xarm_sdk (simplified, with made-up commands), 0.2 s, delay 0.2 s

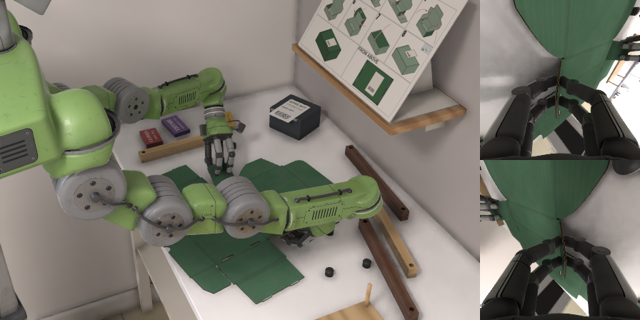R 582 -143 37, -30 64 -71, 1 -74 -67, 0, tips 18 -2 145, 18 10 145, -18 11 145, -18 -2 143. L 580 149 38, -29 -64 -71, 1 -74 67, 0, tips 18 4 145, 18 -8 146, -18 -9 145, -18 3 144. Base. Camera -194 -1049 1125, 46 66 -59, 82 -57 0
right.set_servo_cartesian([582.1, -142.8, 37.1, -136.7, 12.4, 12.1])
right.set_gripper_position(0)
right.move_thumb(18.4, -2.1, 145.1)
right.move_index(18.4, 10.0, 145.1)
right.move_middle(-18.4, 10.6, 144.8)
right.move_ring(-18.4, -1.6, 143.5)
left.set_servo_cartesian([580.2, 148.7, 37.6, 136.7, 12.7, -11.2])
left.set_gripper_position(0)
left.move_thumb(18.4, 3.8, 144.9)
left.move_index(18.4, -8.1, 145.8)
left.move_middle(-18.4, -9.0, 144.8)
left.move_ring(-18.4, 3.2, 144.0)
base.move(0.0, 0.0, 0.0)

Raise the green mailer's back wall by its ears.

right.set_servo_cartesian([579.0, -143.0, 40.2, -137.9, 7.3, 11.7])
right.move_thumb(18.4, 26.0, 124.8)
right.move_index(18.4, -30.1, 116.5)
right.move_middle(-18.4, -28.4, 117.6)
right.move_ring(-18.4, 32.2, 116.2)
left.set_servo_cartesian([577.3, 148.5, 40.7, 138.5, 6.9, -10.7])
left.move_thumb(18.4, -23.2, 125.9)
left.move_index(18.4, 32.9, 114.2)
left.move_middle(-18.4, 29.2, 117.3)
left.move_ring(-18.4, -33.1, 114.9)
